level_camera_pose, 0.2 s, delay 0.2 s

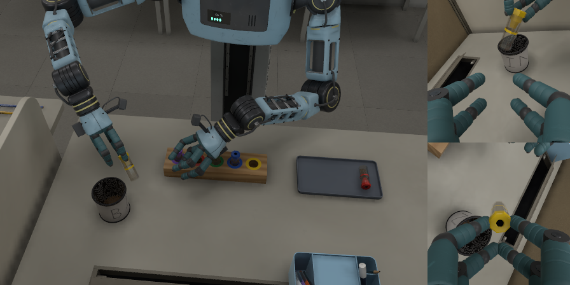R -243 857 693, 41 79 -45, 40 -60 -69, 18, tips 18 -16 131, 19 19 131, -19 4 127, -19 -6 127. L -86 890 695, -78 50 -37, -26 27 93, 33, tips 18 24 131, 19 -24 131, -19 -24 131, -19 24 131. Base. Camera 1052, 0 75 66, 100 0 0
R439714423541579455540440431018t500500500i500500500m500500500r500500500 L478722424422550463474527593033t500500500i500500500m500500500r500500500 B500500500

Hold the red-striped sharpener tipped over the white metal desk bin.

R459715430539584462559445441004t500526487i501460474m500475482r500526481 L507725429434568469459502591033i500499500
